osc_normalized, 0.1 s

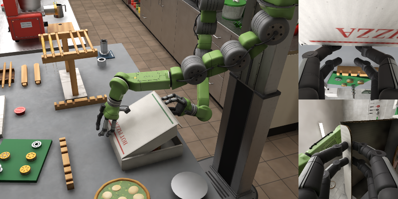R 405 -12 1004, 88 -6 46, 46 -3 -89, 0, tips 19 -6 146, 18 10 147, -18 10 147, -18 -6 145. L 708 -20 923, 36 -3 -93, 7 100 -1, 26, tips 19 21 146, 18 -21 146, -18 -21 146, -18 21 146. Base. Camera 978 1030 1826, -35 -75 -56, -91 41 2

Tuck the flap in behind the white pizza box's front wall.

[-0.002, -0.001, -0.032, 0.007, 0.145, 0.003, 0.98, 0.000, -0.014, -0.001, 0.000, 0.012, 0.001, 0.000, 0.010, 0.001, 0.000, -0.008, 0.000, 0.000, 0.000, 0.000, 0.000, 0.000, 0.000, 0.58, 0.000, 0.000, 0.000, 0.000, -0.005, 0.007, 0.000, 0.000, 0.000, 0.000, 0.000, 0.000, 0.000, 0.000, 0.000]
